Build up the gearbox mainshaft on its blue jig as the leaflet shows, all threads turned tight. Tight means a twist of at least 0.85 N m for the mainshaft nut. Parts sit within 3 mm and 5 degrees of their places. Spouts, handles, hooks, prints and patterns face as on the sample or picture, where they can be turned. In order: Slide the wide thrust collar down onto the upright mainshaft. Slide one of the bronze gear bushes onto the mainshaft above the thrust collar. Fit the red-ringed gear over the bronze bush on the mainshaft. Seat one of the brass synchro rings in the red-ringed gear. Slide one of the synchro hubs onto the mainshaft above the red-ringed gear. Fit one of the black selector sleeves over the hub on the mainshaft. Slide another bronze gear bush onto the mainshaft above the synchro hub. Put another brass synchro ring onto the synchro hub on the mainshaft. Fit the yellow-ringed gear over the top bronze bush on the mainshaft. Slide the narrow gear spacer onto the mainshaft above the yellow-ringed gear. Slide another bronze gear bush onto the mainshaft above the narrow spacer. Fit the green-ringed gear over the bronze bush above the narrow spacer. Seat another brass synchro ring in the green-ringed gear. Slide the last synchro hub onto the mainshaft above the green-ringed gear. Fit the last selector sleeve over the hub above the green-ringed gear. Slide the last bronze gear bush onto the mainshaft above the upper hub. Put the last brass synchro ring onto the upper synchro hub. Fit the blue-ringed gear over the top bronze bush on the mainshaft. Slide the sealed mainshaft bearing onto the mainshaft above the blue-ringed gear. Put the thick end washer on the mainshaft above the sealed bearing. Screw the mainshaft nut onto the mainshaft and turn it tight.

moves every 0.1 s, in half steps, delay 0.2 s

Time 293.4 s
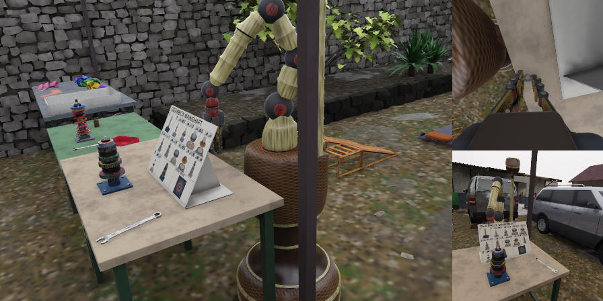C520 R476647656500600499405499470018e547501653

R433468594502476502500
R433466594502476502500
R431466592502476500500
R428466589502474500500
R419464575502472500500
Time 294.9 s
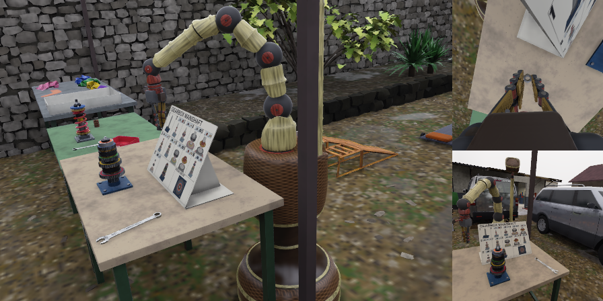C520 R410621678501600500444501417018e505508662

R437464409500474502500
R443464404498474502500
R447464401498476502500
R447466401498476502500
R447466401500476502500
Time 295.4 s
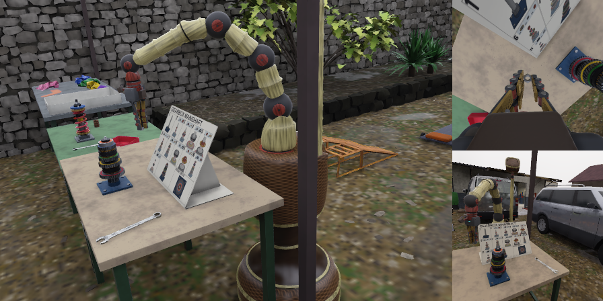C520 R393613655501600500464501407018e494512655

R447466401500476502500
R447464401498476502500
R447464403498476502500
R447466403498476502500
R452468408500476502500
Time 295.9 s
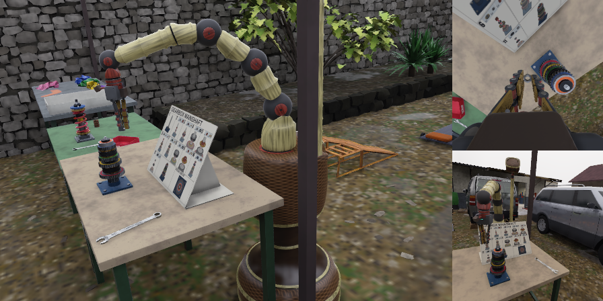C520 R379605630500600500484500401018e483518645

R458474418500478500500
R472492441498484500500
R485512466498492502500
R496514489
R502502500500500502500
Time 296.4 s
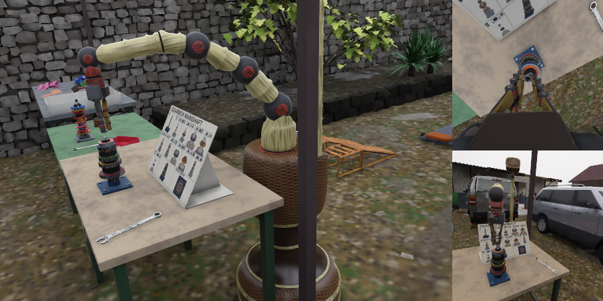C520 R369600610501600500502500400018e471529634

R503496503
hold
hold
hold
hold
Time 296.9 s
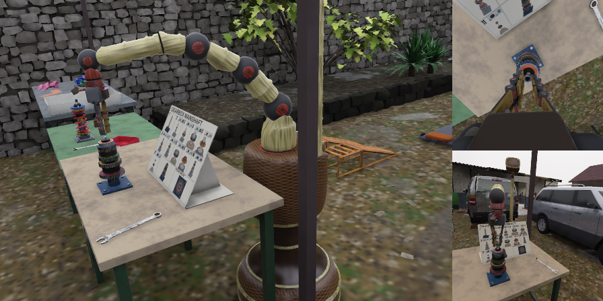C520 R368602609500600500503500400018e471530634

R504494499
hold
R504496499
hold
hold
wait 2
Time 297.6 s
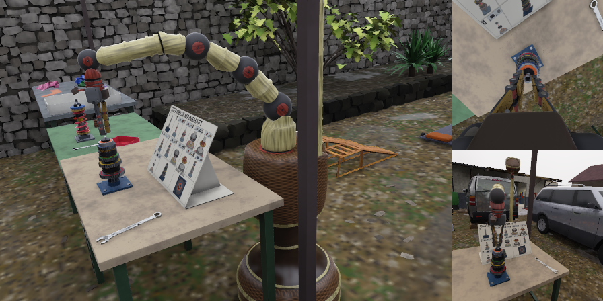C520 R368602609500600500502500400018e471530634

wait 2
R502504498
R502510498
R504512499
R504508501
R504504501
R504504501
hold
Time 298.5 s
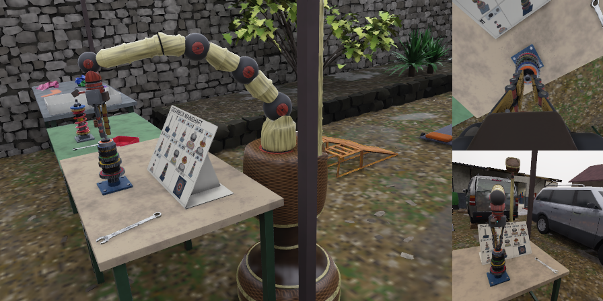C520 R368604609500600500502500400018e471530633

hold
R504500501500544500500
R504500501500586500500
R504500501500610500500
R504500501500612498500
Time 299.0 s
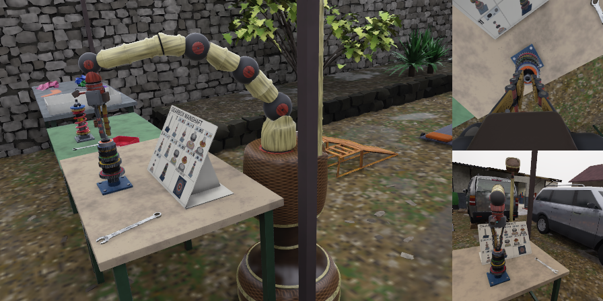C520 R368605609500600500501500400017e471530634

R504500501502612498500
R504500499502612500500
R504498499502614500500
R504498499500614500500
R502498498500612500500
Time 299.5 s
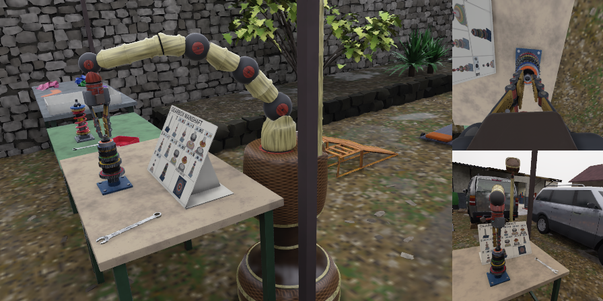C520 R368605609500600500414500449017e471530634

R502498498500610500500
R503498497500612500500
R503498497500612500500
R501498496500612500500
R501498496500612500500
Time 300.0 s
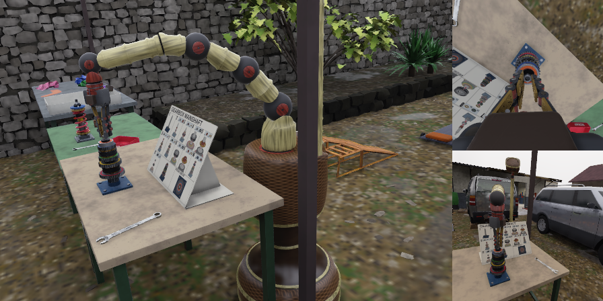C520 R369605609500600500410500543017e471530634

R501498496502612500500
R501498496502610500500
R500498498500610502500
R498498498500612502500
R498498498502612502500
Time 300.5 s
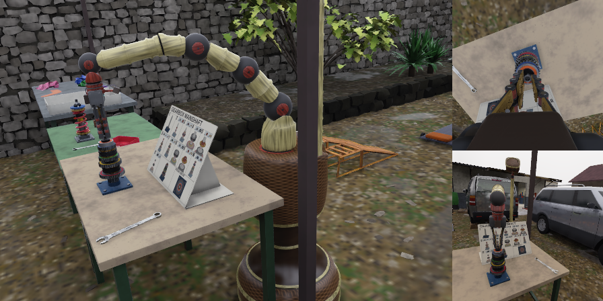C520 R369605609501600500485500599017e470531633

R498498498502612502500
R498498498502612502500
R498498500500612502500
R498498500500612502500
R498498500502612502500
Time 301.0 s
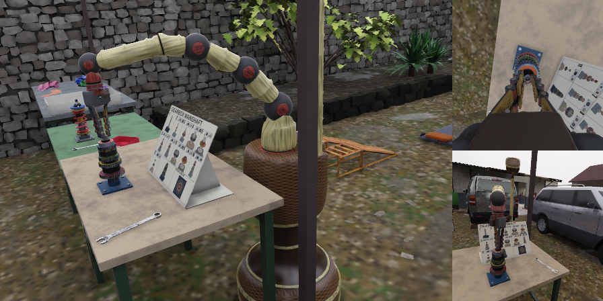C520 R369605609501600500574500567017e470531633

R498498500502612500500
R500498502502610500500
R500496502500610502500
R500496502502612502500
R500496502502612502500
